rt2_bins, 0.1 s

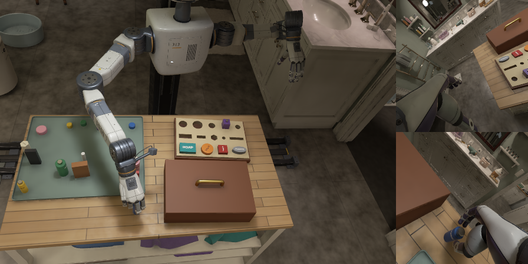R 746 -365 82, 1 0 -100, 100 8 0, 40, tips 15 19 124, 24 74 125, 6 74 125, -10 40 66, -21 39 60. L 400 391 299, 0 0 -100, -100 0 0, 96, tips 15 12 123, 21 -106 124, 4 -106 125, -13 -107 122, -28 -104 102. Base. Camera 1244 -475 1153, -55 32 -77, 33 93 15

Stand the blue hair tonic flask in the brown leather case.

0 128 128 125 128 128 128 208 128 128 128 128 128 128 128 127 128 128 128 128 128 128 128 128 128 128 128 128 128 0 128 128 128 128 128 128 128 128 128 128 128 128 128 128 128 128 128 128
